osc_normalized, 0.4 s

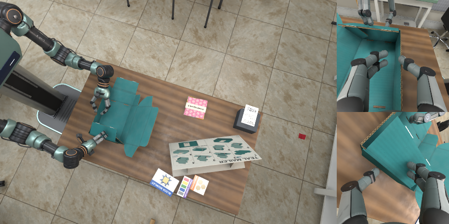R 605 -79 88, 3 60 -80, 54 66 52, 61, tips 0 -39 145, 12 38 147, -12 40 147. L 531 53 97, 12 -81 -57, -98 -18 5, 22, tips 0 21 145, 12 -18 146, -12 -18 146. Base. Camera 1027 -62 1327, -11 22 -97, 90 43 -1

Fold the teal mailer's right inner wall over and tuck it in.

[0.001, 0.004, 0.000, 0.000, 0.000, 0.000, 0.05, 0.000, 0.000, 0.000, 0.000, 0.000, 0.000, 0.000, 0.000, 0.000, 0.384, 0.480, 0.011, -0.258, 0.276, 0.407, 0.55, 0.000, 0.026, 0.001, 0.000, -0.036, 0.000, 0.000, -0.034, -0.002, 0.000, 0.000, 0.000]
